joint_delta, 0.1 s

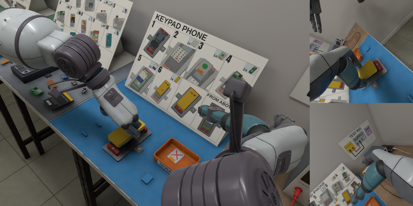R joints 79 64 -16 143 -136 87 -51, 664 -257 293, 66 60 -45, 63 -77 -11, 119, tips 21 -14 152, 30 130 154, 6 130 155. L joints 121 49 -85 125 79 -52 -18, 636 12 61, 34 -1 -94, 0 100 -1, 26, tips 21 -24 153, 22 -87 154, 9 -55 79. Torso joints 276. Camera 321 -302 586, 59 43 -68, 65 -75 9

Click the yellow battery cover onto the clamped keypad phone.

R500500500500500500500500 L493507502505489513503485t501483497i502516496m500500500
